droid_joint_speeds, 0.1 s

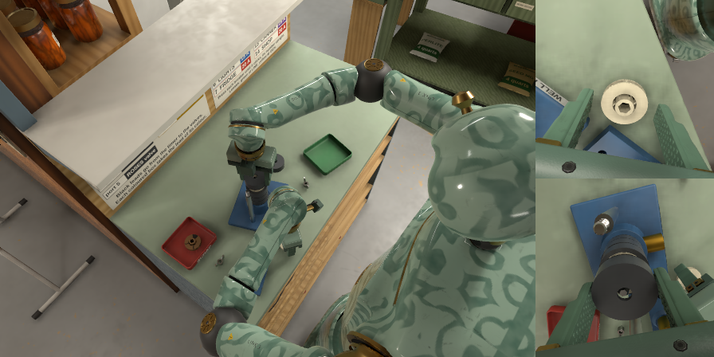R joints 90 12 -91 79 -127 105 -82, 500 -27 160, 0 0 -100, -91 -42 0, 57. L joints 54 15 -78 101 92 -120 -4, 361 13 23, 0 0 -100, -82 57 0, 62. Torso joints 391. Base. Camera 126 295 942, 38 -37 -85, -76 -65 -5

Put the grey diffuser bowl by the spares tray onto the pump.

[-0.11, -0.01, -0.04, -0.03, -0.04, -0.11, 0.05, 0.53, -0.01, 0.00, -0.01, -0.01, -0.02, 0.02, -0.01, 0.44, 0.000, 0.000, 0.000, 0.00]
